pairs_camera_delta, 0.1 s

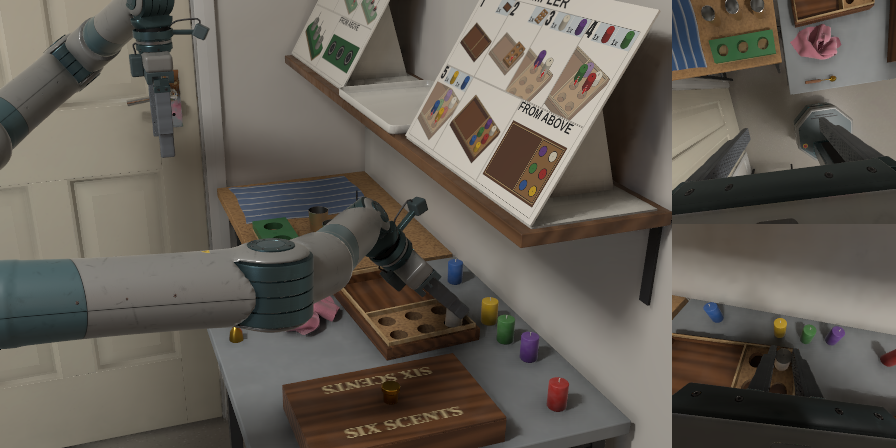R 210 143 1419, 65 55 53, 36 39 -85, 28. L -319 -156 1489, 1 92 39, 30 37 -88, 128. Base. Camera 751, -1 -92 -39

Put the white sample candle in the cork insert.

R: position x=-3 y=+9 z=+5 rotation rx=-0.7 ry=+0.9 rz=-1.9 grip=-8 | L: position x=+0 y=+0 z=+0 | base forward=+0 left=+0 turn_left=+0.0
